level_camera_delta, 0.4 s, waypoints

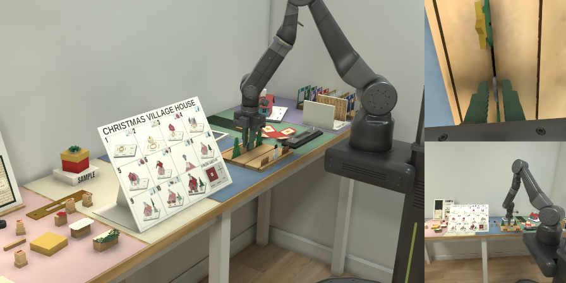R 145 687 1850, 0 100 0, 79 0 -61, 16. Base. Camera 1580, 1 34 94, 100 -2 0

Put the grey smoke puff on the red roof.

R500500501501500501484 B500500500
